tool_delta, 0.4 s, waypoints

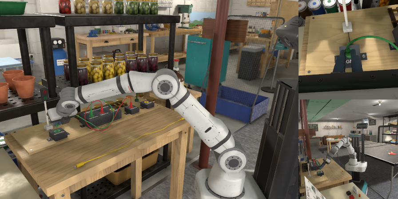R -404 502 999, -47 73 49, 73 2 68, 12. Base. Camera 592, 1 35 94, 100 -3 0

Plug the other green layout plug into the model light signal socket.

R501498512500502497489
